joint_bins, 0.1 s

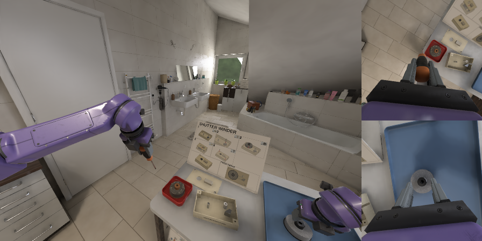R joints 123 78 58 118 51 88 31, 512 -364 80, 38 -11 -92, -26 -97 0, 46. L joints 145 57 66 108 73 107 13, 494 245 297, 39 0 -92, 0 -100 0, 29. Torso joints 686. Base. Camera 141 21 589, 90 21 -38, 23 -97 0

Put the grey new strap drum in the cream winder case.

126 128 127 127 128 125 130 126 128 128 128 128 128 128 128 0 128 128 128 128
